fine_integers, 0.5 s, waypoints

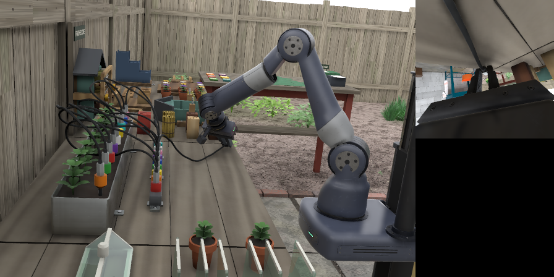R 377 -335 26, -39 -59 -70, 83 -55 0, 15. Base. Camera 626 1259 472, -11 -96 -26, -99 9 7
37706,-33458,2588,22930,12321,-9584,1517,0,0,0

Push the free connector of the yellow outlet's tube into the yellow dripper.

43585,-25889,17776,26833,9567,-3660,17,-3,-13,1
